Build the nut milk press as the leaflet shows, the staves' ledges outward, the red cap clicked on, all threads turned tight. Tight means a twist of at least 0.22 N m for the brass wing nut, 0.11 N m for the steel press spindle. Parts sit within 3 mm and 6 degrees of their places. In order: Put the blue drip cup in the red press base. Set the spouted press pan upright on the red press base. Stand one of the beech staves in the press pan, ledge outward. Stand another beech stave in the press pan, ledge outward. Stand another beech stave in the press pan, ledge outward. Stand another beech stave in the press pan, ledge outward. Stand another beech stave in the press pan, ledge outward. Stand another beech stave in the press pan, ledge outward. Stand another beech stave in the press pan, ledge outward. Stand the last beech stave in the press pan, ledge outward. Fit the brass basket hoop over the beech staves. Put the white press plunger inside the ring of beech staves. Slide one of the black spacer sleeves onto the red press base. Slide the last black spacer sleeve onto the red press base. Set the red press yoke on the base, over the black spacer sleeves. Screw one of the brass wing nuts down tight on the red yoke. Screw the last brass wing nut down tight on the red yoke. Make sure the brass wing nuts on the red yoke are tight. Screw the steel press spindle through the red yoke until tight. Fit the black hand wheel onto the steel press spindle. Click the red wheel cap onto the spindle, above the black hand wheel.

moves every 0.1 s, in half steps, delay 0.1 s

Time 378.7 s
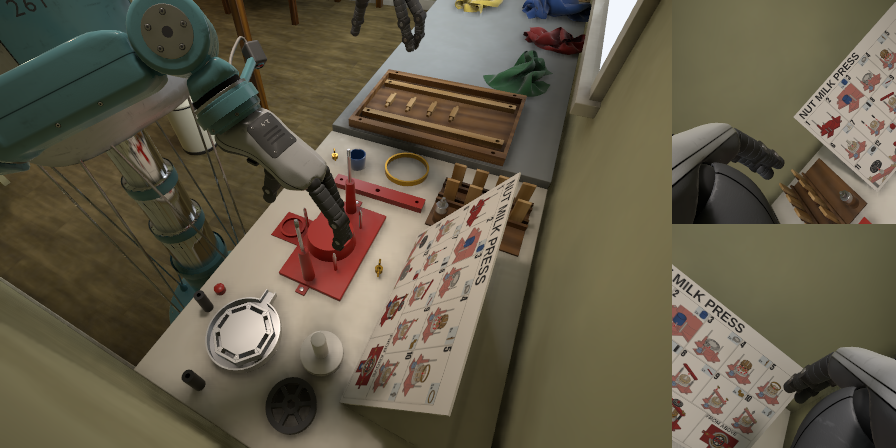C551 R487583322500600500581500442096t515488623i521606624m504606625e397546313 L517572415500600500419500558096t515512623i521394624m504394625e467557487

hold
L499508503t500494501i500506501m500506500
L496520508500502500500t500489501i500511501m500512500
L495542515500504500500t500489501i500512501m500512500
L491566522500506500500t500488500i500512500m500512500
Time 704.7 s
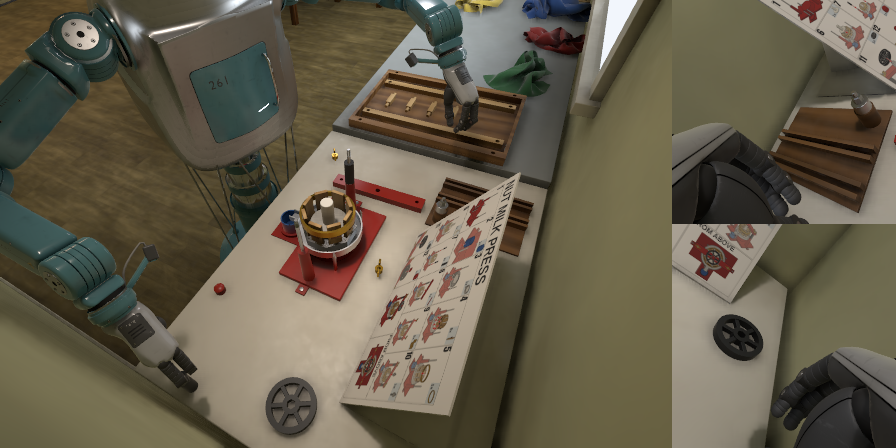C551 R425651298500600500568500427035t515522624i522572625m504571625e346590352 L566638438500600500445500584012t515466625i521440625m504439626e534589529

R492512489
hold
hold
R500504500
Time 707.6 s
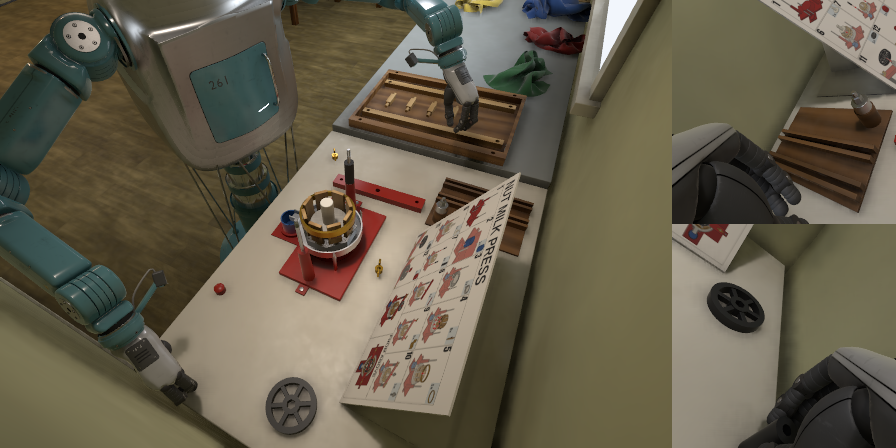C551 R423663295500600500565500424014t515532624i521562625m504560625e349595352 L566638438500600500445500584012t515466625i521440625m504439626e534589529

R509460509500498500500e492478496
R517440517500496500500
R526414528500494500500
R531396537500494500500
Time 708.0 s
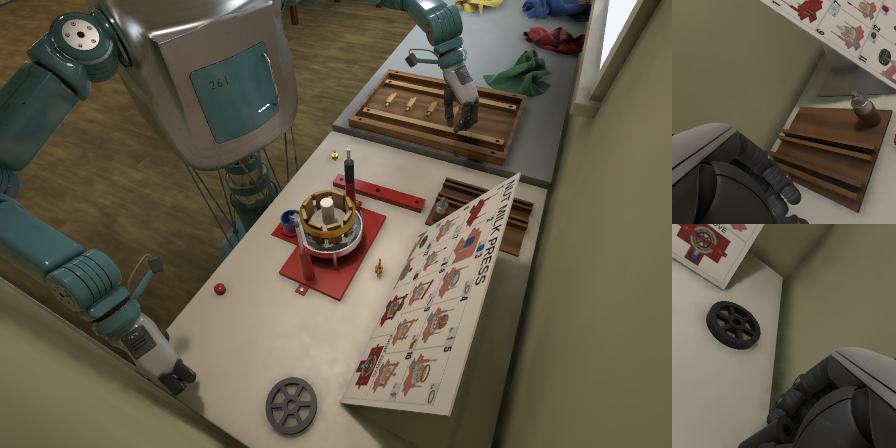C551 R425653298500600500566500425014t515532624i521562625m504560625e347592352 L566638438500600500445500584012t515466625i521440625m504439626e534590529

R537388540500492500500
R539386541500492500500
R539384541500492500500
R540386545500492500500
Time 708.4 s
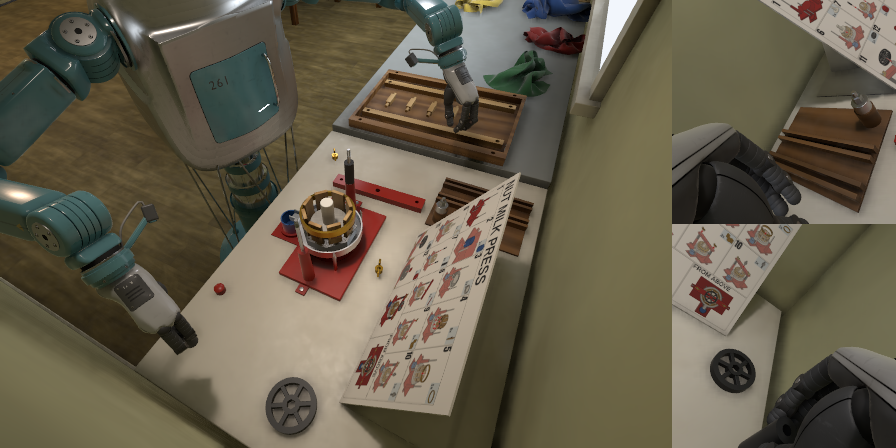C551 R433629306500600500570500429014t515532624i521562625m504560625e347586350 L566638438500600500445500584012t515466625i521440625m504439626e534589529

R544396550500490500500
R550410555501488502500e545482480
R562436566503486500500
R572460576500484500500
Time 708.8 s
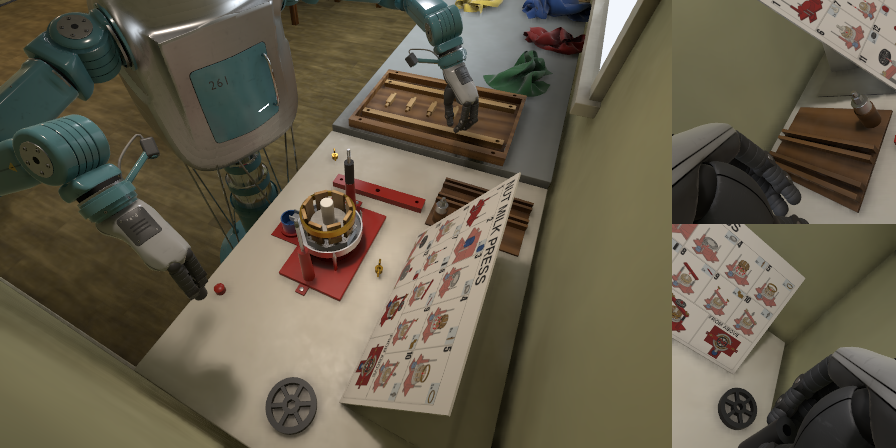C551 R443608317500600499576500435014t515532624i521562625m504560625e354582347 L566637438500600500445500584012t515466625i521440625m504439626e534589529

R581482587500484500500
R585494594500482500500
R586502596502482499500
R583506591502482499500e584506496
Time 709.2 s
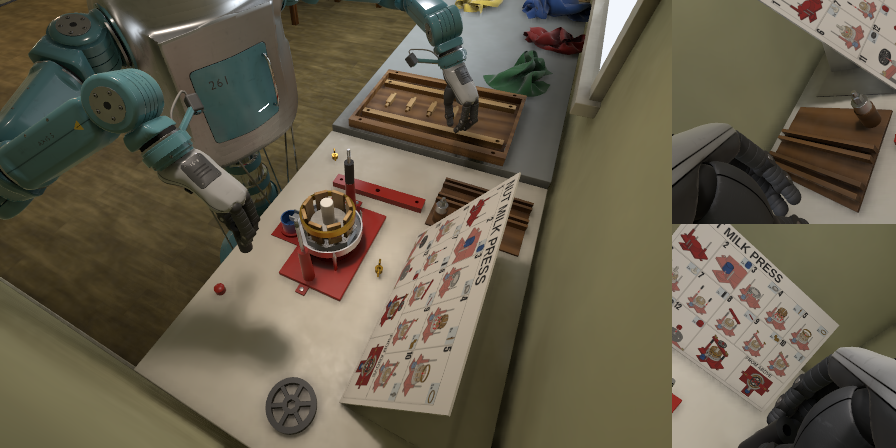C551 R460605336500600499583500445014t515532624i521562625m504560625e370583343 L566638438500600500445500584012t515466625i521440625m504439626e534589529

R571512577500484500500
R555516559500488500500
R535518539502492499500t500513497
R517518520
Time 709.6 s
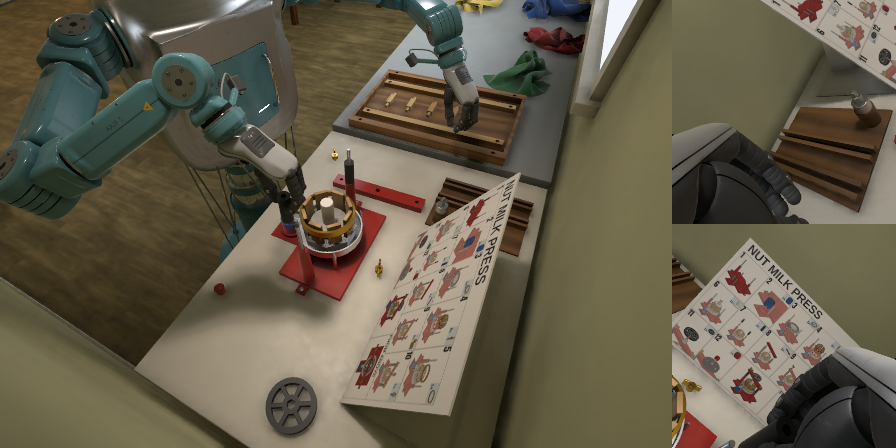C551 R474607351500600500589500454014t515532624i521562625m504560625e386585343 L566638438500600500445500584012t515466625i521440625m504439626e534590529

R506510508
R501504502
hold
hold
hold
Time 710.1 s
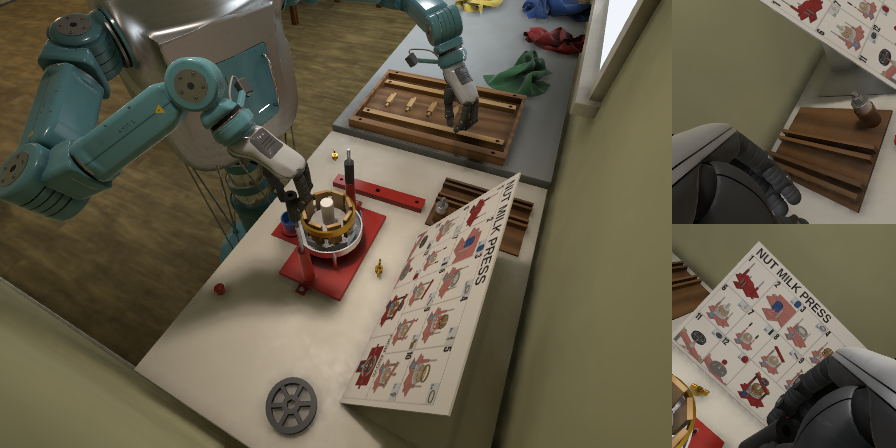C551 R475609353500600500589500454014t515532624i521561625m504560626e388587344 L566638438500600500445500584012t515466625i521440625m504439626e534590529

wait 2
R500502500499500498500
R499504498498500497500
R499504498499500496500
R499502498
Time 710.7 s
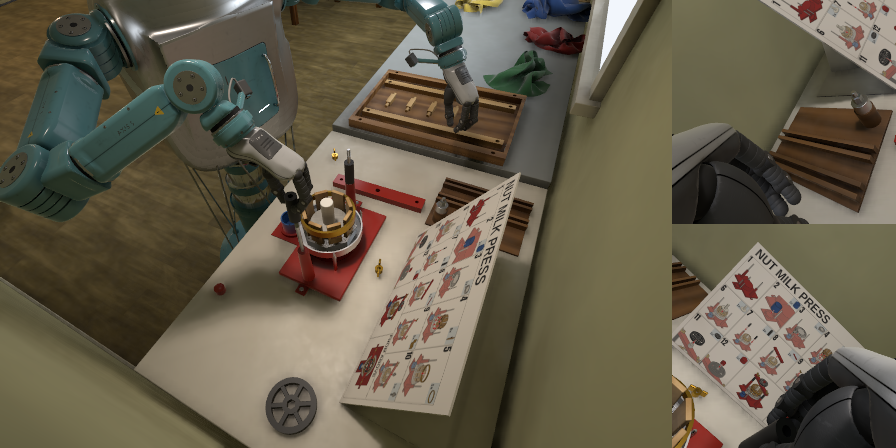C551 R475610353502600499589498454014t515532624i521561625m504560626e387587344 L566638438500600500445500584012t515466625i521440625m504439626e534590529

R499504498
R500506500
R500510500
R501510502
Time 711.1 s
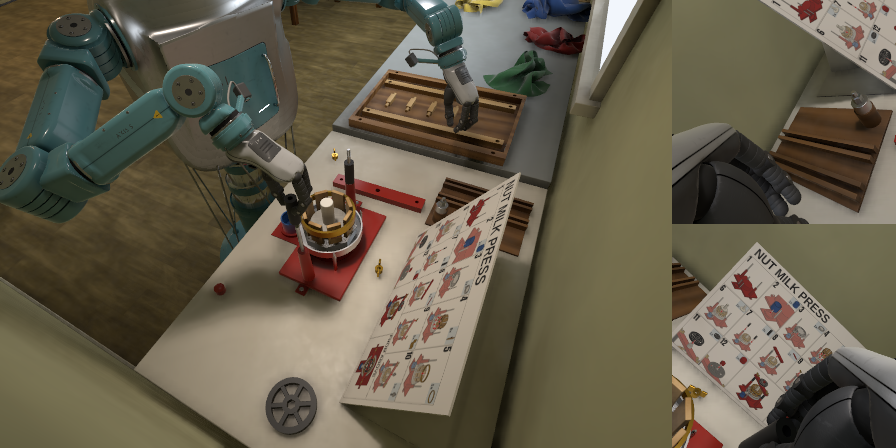C551 R475611353502600500589498454014t515532624i521561625m504560626e386588344 L566638438500600500445500584012t515466625i521440625m504439626e534590529

R500508500
hold
hold
hold
R500512500
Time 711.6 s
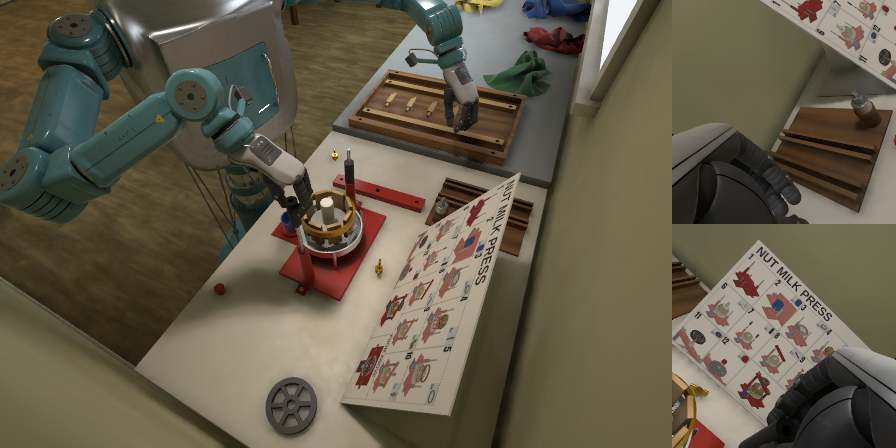C551 R475612353502600500589498454014t515532624i521561625m504560626e386589344 L566638438500600500445500584012t515466625i521440625m504439626e534590529

R498526501
R498544501
R500558500
R500566500
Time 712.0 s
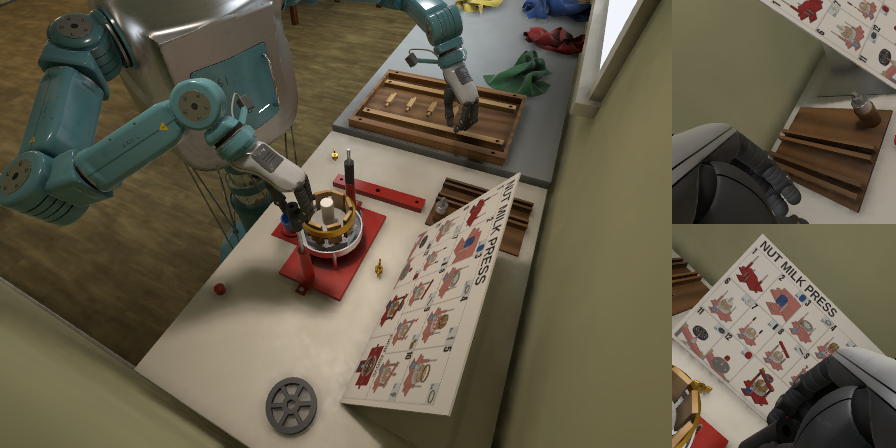C551 R475617353502600500589498454014t515532624i521561625m504560626e385591345 L566638438500600500445500584012t515466625i521440625m504439626e534590529

R500566500
R500558500
R500544500
R500528500
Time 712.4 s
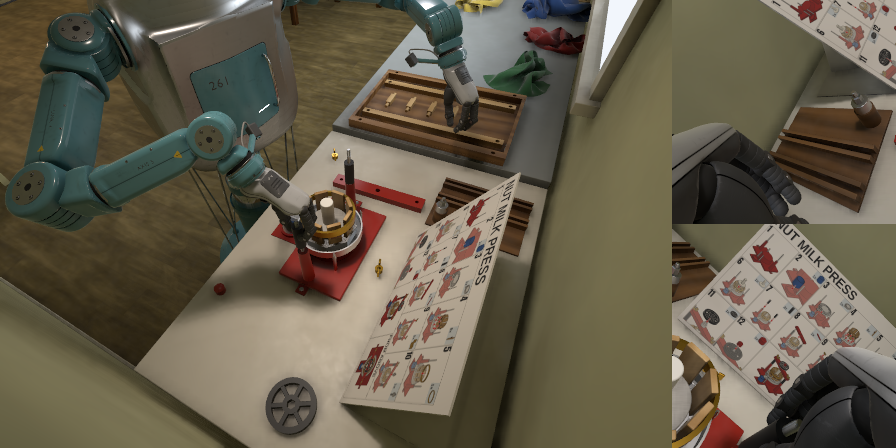C551 R475631353502600500589498454014t515532624i521561625m504560626e382598346 L566638438500600500445500584012t515466625i521440625m504439626e534590529

R500514500
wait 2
Rt500510497i499494498m500496498
Rt500503499i500498499m500499499
Rt500499500i500501500m500501500
Rt500499500i500501500m500501500
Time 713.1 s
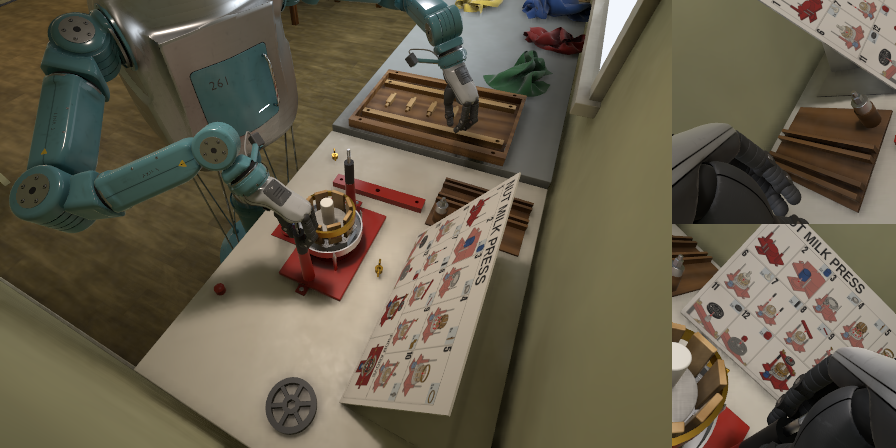C551 R475635353502600500589498454015t515531624i521562625m504561625e382599347 L566638438500600500445500584012t515466625i521440625m504439626e534590529

Rt500498500i500502500m500502500
Rt500498500i500502500m500503500
Rt500495500i500506500m500507500
Rt501493500i500507500m500508500
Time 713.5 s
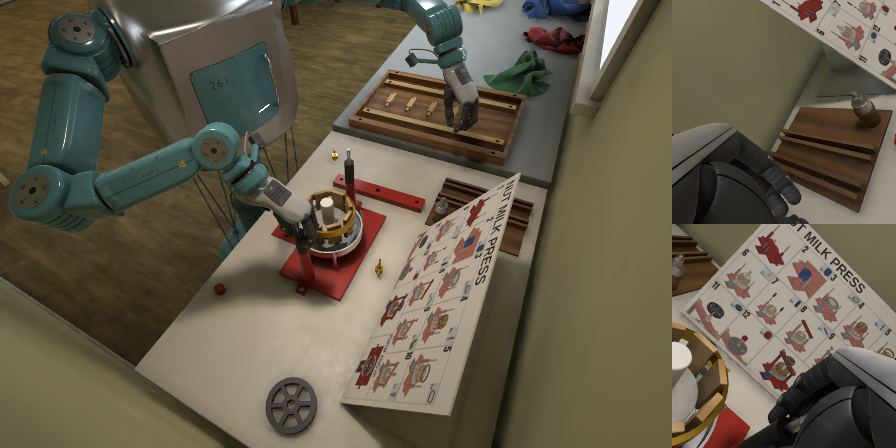C551 R475635353502600500589498454020t514529625i521564625m504564625e382600347 L566638438500600500445500584012t515466625i521440625m504439626e534590529

Rt501495500
hold
hold
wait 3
R500490500 L490506497500506500500t501505500i500496500m500496500
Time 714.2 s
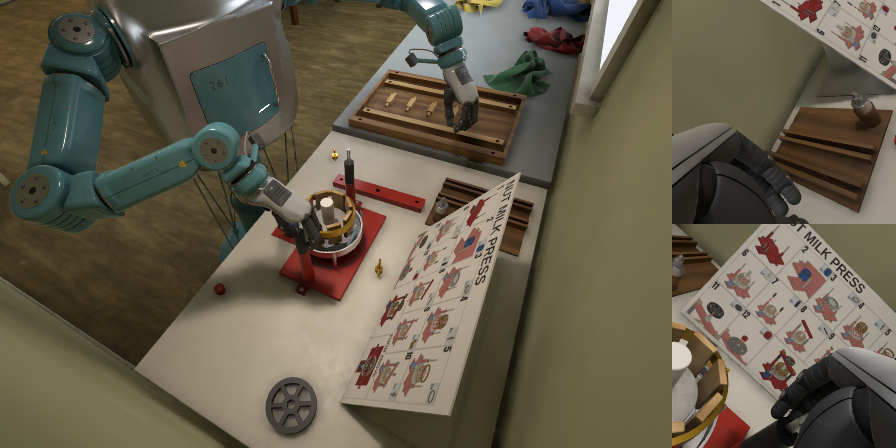C551 R475635353502600500589498454033t515523625i521571625m504571625e382600347 L566638438500600500445500584012t515466625i521440625m504439626e534590529

R500476500e501484494 L479512491500514500500t501510500i500490500m500490500
R500456500e506474491 L460522482500524500500t500515499i500485500m500486499
R498440497 L443532472500534500500t500515499i500485500m500485499
R488432487 L425544465500546500500m500490500
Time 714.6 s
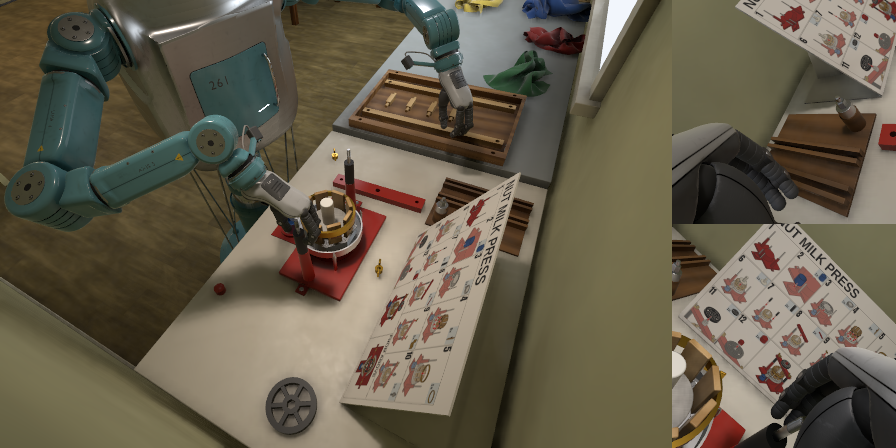C551 R475630353502600500589498454033t515523625i521571625m504571625e382597346 L561640436500600500454500589030t515475625i521431625m504431625e534591528

R474432474500502500500 L412550460500554500500
R453448455500506500500 L406554459500556500500
R434468436501510502500 L405554458500558500500
R421486421500510503500 L407554456500558500500
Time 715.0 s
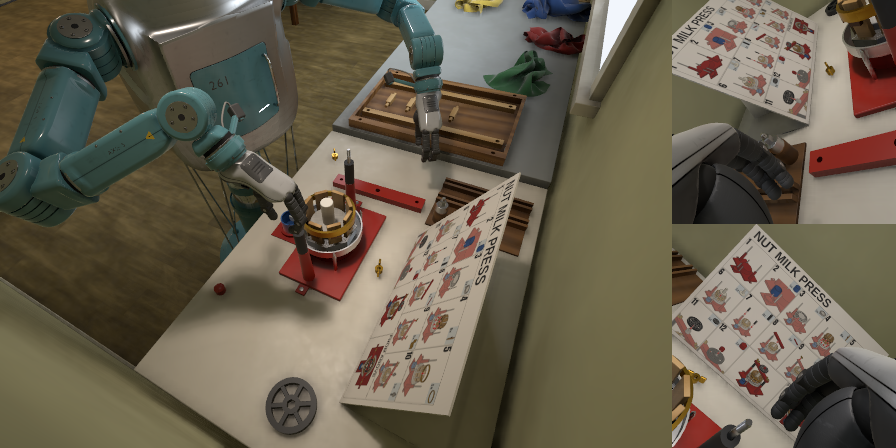C551 R470616347503600499588497453033t515523625i521571625m504571625e378590344 L544650428500600500489500599049t515485624i521421625m504421625e533597523

R412500413500510503500 L410552457500556500500
R408512411501512502500 L419544463500548500500
R409520412501512502500 L433536469500540500500
R419524423501510502500e430478519 L453526480500530500500
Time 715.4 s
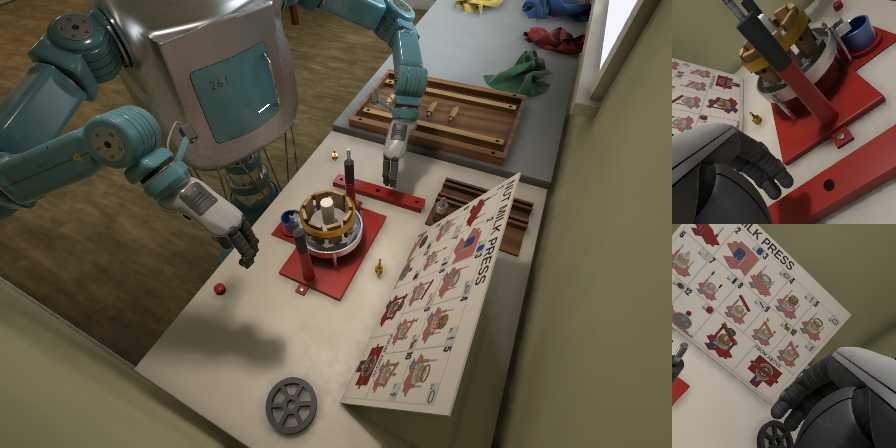C551 R451616330501600500584499446033t515523625i521571625m504571625e360586346 L525661419501600500529500596050t515485624i521421625m504421625e532606513

R433526435500508503500 L472516488501518502500
R453522452498506501500 L486508495500508500500
R471516469500504500500
R486508488
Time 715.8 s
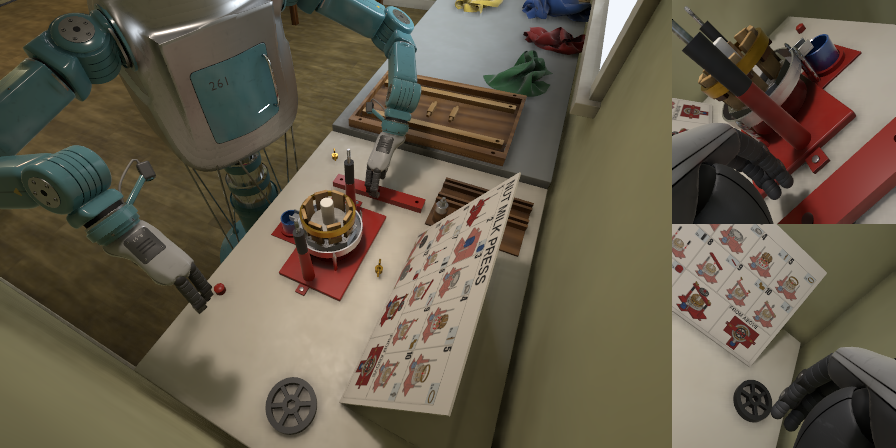C551 R437621315500600500581500441033t515523625i521571625m504571625e348583349 L517665416501600500543500590050t515485624i521421625m504421625e531609508

hold
R500500500
hold
hold
L500504500
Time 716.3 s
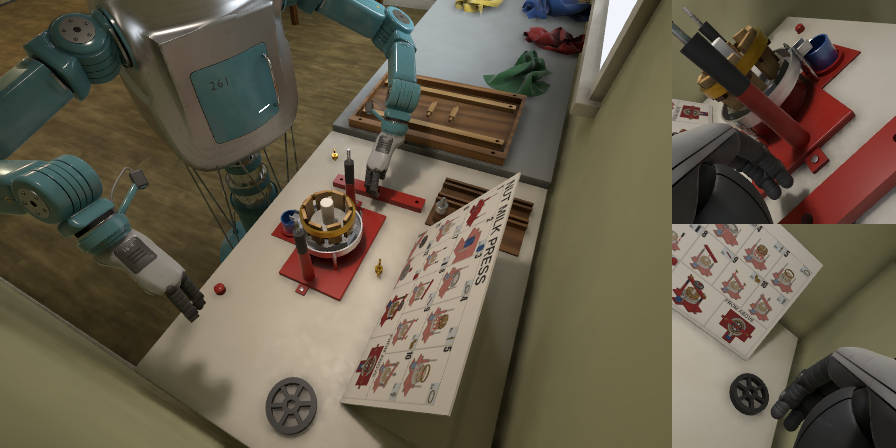C551 R435622314500600500580500440033t515523625i521571625m504571625e346583350 L517665416501600500543500590050t515485624i521421625m504421625e531609508

L500510500
L500518500
L501524502
L498526501
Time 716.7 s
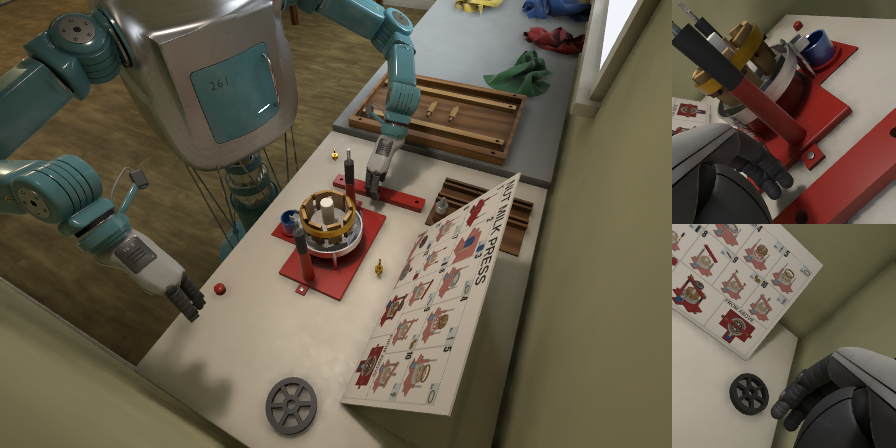C551 R435622314500600500580500440033t515523625i521571625m504571625e346583350 L517668416501600500543500590050t515485624i521421625m504421625e531610507

L498524501
L500516500
L502508499
hold
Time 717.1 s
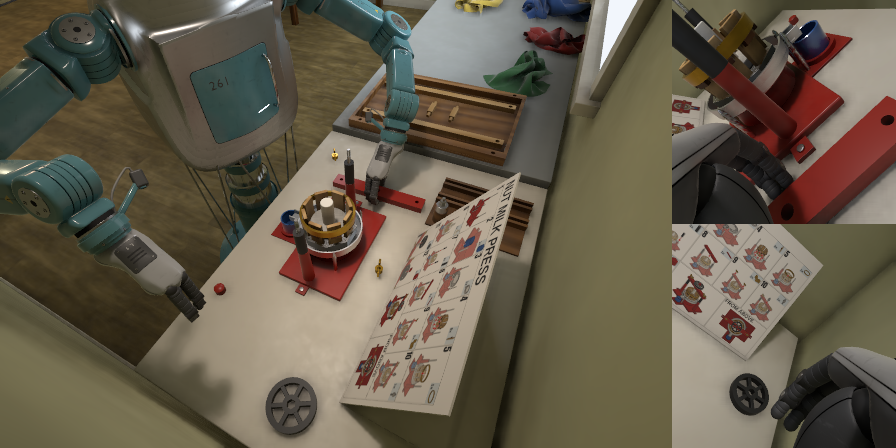C551 R435622314500600500580500440033t515523625i521571625m504571625e347583350 L517672416501600500543500590050t515485624i521421625m504421625e530612507

L500502500
Lt500497500i500503500m500503500
Lt500491500i500508500m500508500
Lt500488500i500512500m500512500
Lt500489500i500512500m500512500
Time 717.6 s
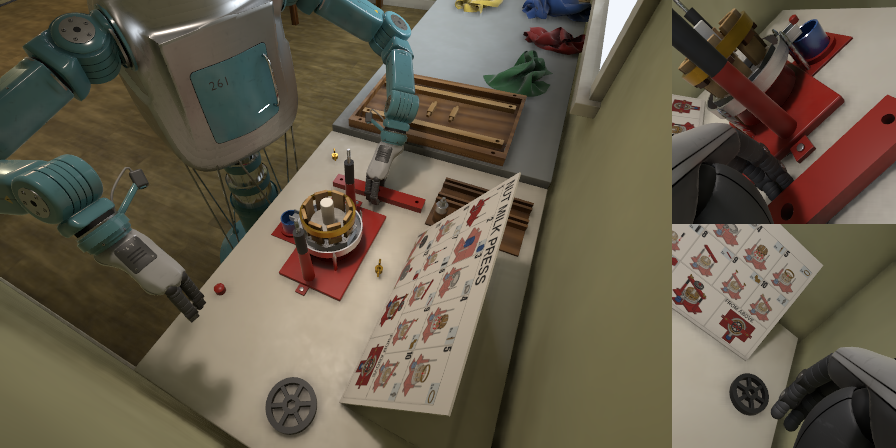C551 R435622314500600500580500440033t515523625i521571625m504571625e347583350 L517672416501600500543500590040t515481624i521425625m504426625e530612507

Lt500501500i500501500m500500499
Lt501494499i500502499m500500499
L501502502501500502500t501486497i500506498m500502498
Lt501484496i500509498m500505499
Lt501483496i500512497m500508498
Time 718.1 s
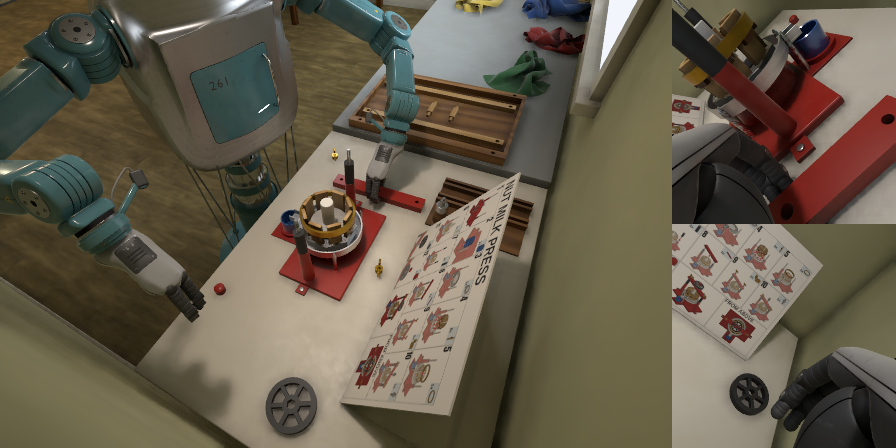C551 R435622314500600500580500440033t515523625i521571625m504571625e347583350 L517672416500600500543500590032t515476624i521429625m504429625e530612507

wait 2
L500494500t501483496
L500482500500498500500
L498458497499496498500
L495432494499494498500e517472503
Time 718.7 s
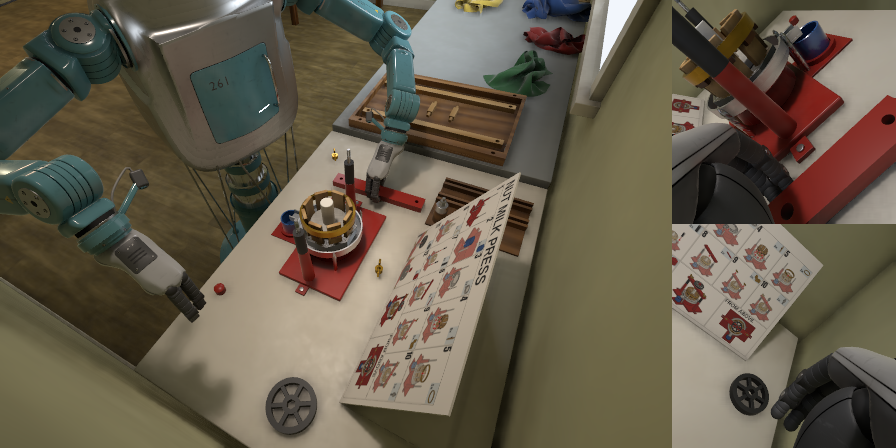C551 R435622314500600500580500440033t515523625i521571625m504571625e347583350 L517671416500600500543500590031t515476624i521430625m504430625e530612507

L493404490500492500500
L492384489500488500500
L491374487500486500500
L491372487500486500500
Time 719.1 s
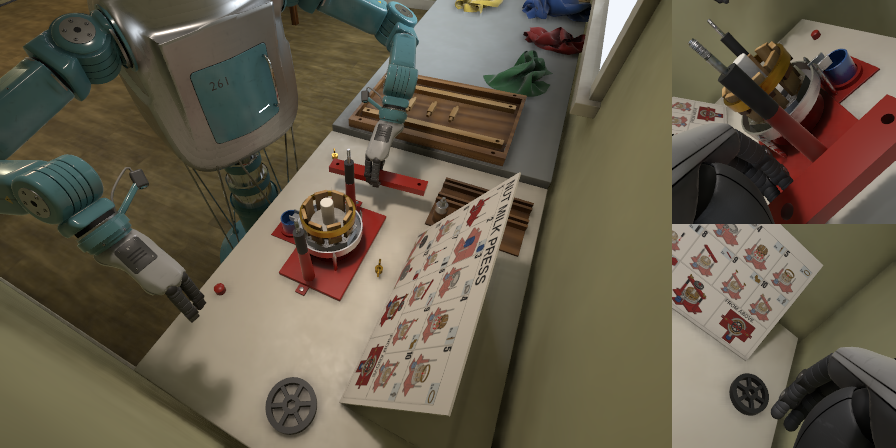C551 R435622314500600500580500440033t515523625i521571625m504571625e347583350 L516653415501600500537500593031t515476624i521430625m504430625e534605507

L491370487500486503500
L488374487500486503500
L483386480500480500500
L480402472500470500500
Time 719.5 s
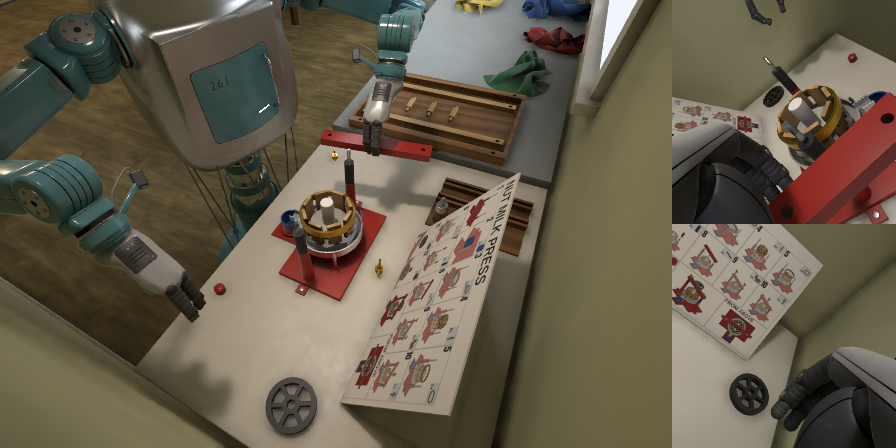C551 R435622314500600500580500440033t515523625i521571625m504571625e347583350 L514626412500600500527500596031t515476624i521430625m504430625e538597502

R500500500 L471426459500456500500
L461452447500442500500
L450478435500430500500
L446492428500420500500
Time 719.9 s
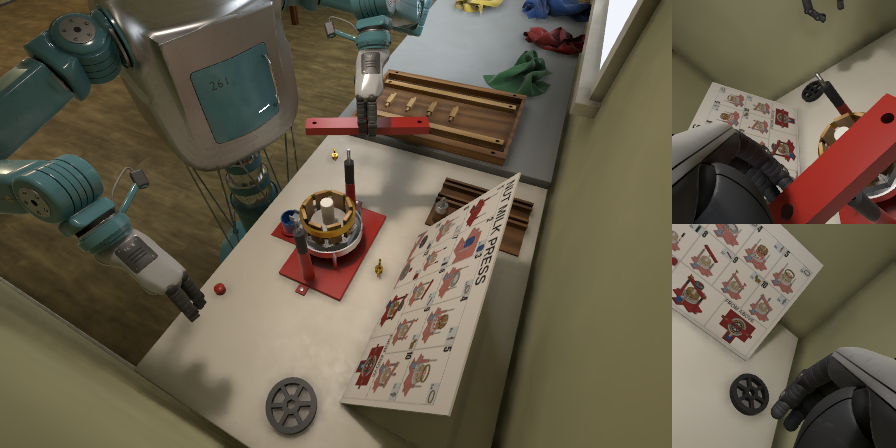C551 R435622314500600500580500440033t515523625i521571625m504571625e347583350 L508610404500600500497500600031t515476624i521430625m504430625e539591487

L443498425500416500500e452474365
L442500426498418501500e443448371
L444504429497422500500e436434384
L451512436499428498500e429436398
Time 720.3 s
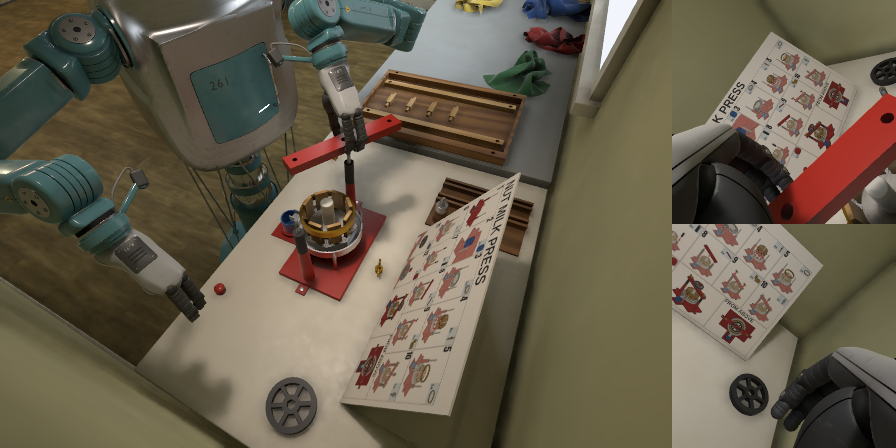C551 R435622314500600500580500440033t515523625i521571625m504571625e347583350 L496609388499600501442499581031t515476624i521430625m504430625e529585459

L462524448500442500500e436456425
L474532464500460500500e452478451
L486532481497478500500e471494474
L495526494498490501500e493498493
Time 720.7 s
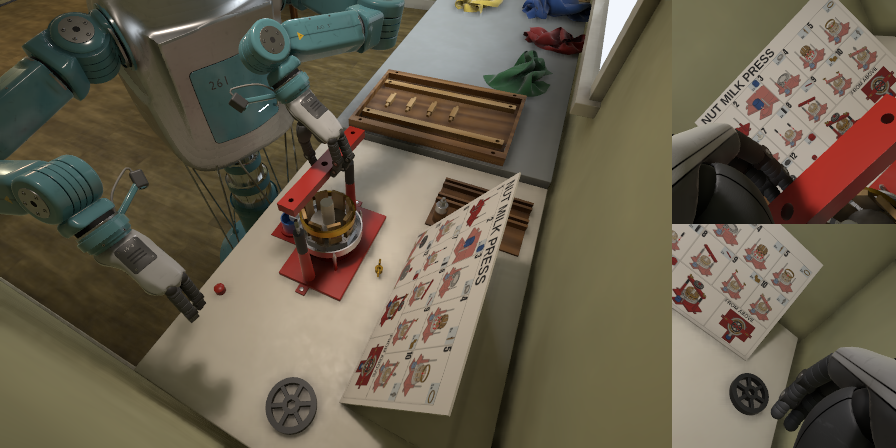C551 R435622314500600500580500440033t515523625i521571625m504571625e347583350 L488615377500600501413500549031t515476624i521430625m504430625e516576442

L497514500e500496500
L500502500500500500500
hold
hold
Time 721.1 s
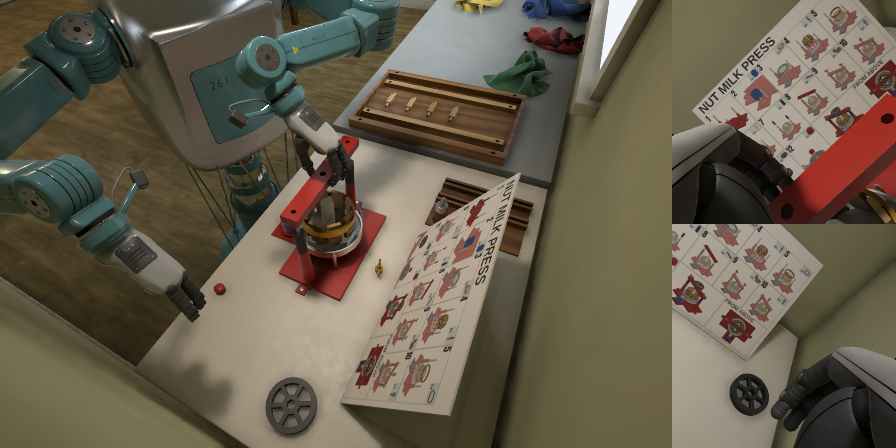C551 R435622314500600500580500440033t515523625i521571625m504571625e347583350 L487618376500600500411500545031t515476624i521430625m504430625e515575441

hold
L500500500501502502500
Le500490500
L501502502503500500500e500484500
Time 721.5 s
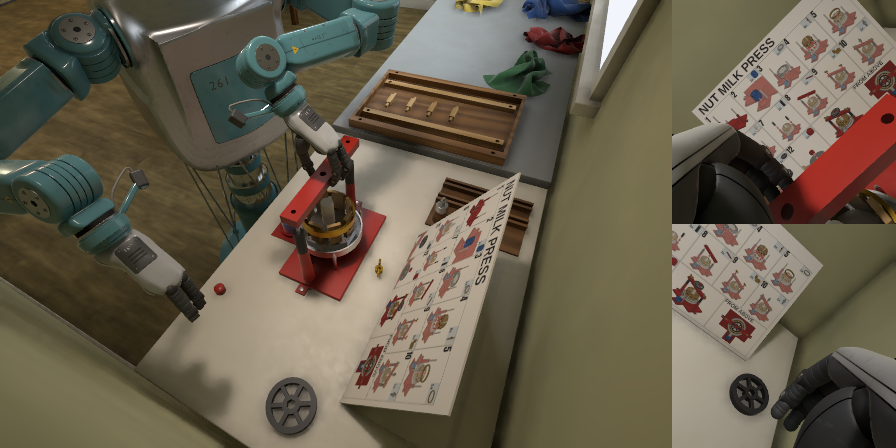C551 R435622314500600500580500440033t515523625i521571625m504571625e347583350 L487619376500600501411499546031t515476624i521430625m504430625e515575441

L501502502e499484498
L500504500e503486500
Le503484500
L501500502e501484502
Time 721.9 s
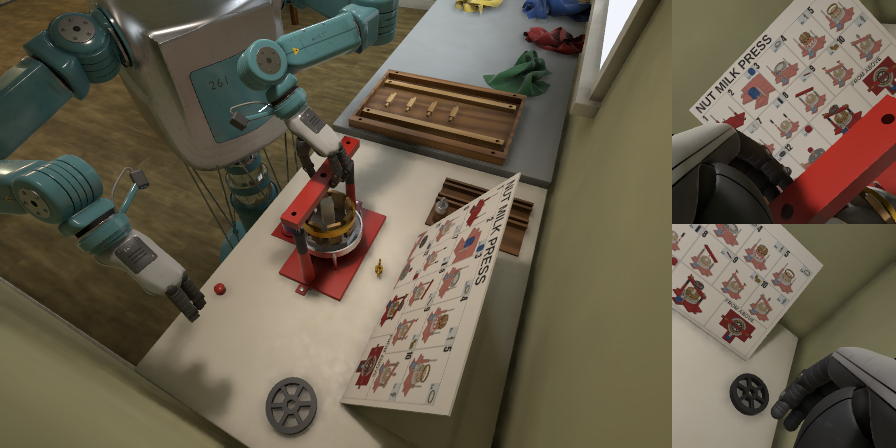C551 R435622314500600500580500440033t515523625i521571625m504571625e347583350 L487620376500600502411499546031t515476624i521430625m504430625e515572441

L500498503e501484502
L497500502e500492500
L497500500e500498500
L499498498e500498500
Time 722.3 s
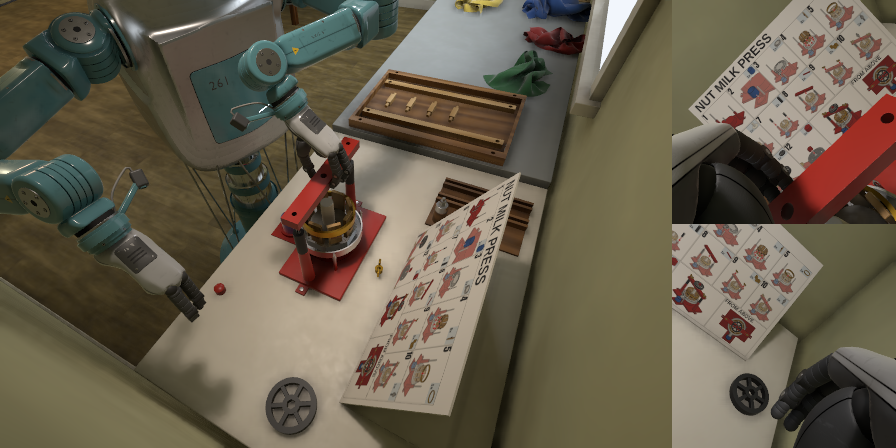C551 R435622314500600500580500440033t515523625i521571625m504571625e347583350 L487620377500600502411499546031t515476624i521430625m504430625e515570441

L499500498
L500502500
L500504500
L501504502
